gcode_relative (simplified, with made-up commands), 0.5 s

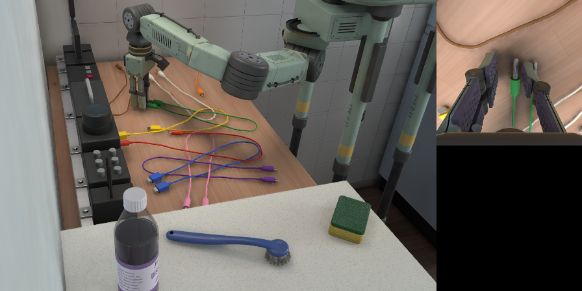R 689 -99 29, -1 -1 -100, -64 -77 1, 31. Base. Camera 931 1130 714, -31 -77 -56, -94 33 7

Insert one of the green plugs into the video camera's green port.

G91 G1 X-18.3 Y3.7 Z-6.9
